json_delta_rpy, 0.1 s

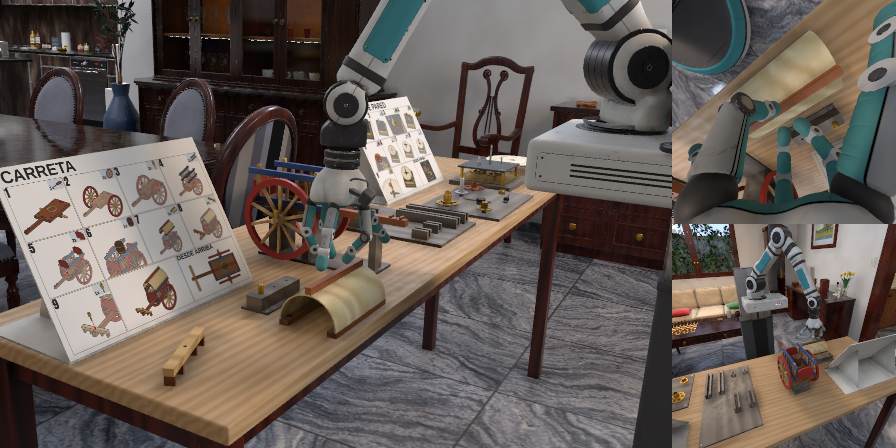R 450 278 908, 0 5 -100, 100 -2 0, 24, tips 0 -20 145, 112 -37 130, 12 16 145, -12 16 145, -112 -36 130. Base. Camera -82 1272 1276, 46 -85 -27, -88 -48 3

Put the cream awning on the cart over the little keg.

{"arm": {"thumb": {"thumb_x": 0.0, "thumb_y": 2.5, "thumb_z": -0.8}, "index": {"index_x": 0.2, "index_y": -0.1, "index_z": 1.0}, "middle": {"middle_x": -0.7, "middle_y": -2.0, "middle_z": -1.6}, "ring": {"ring_x": 1.8, "ring_y": -1.2, "ring_z": -1.6}}}
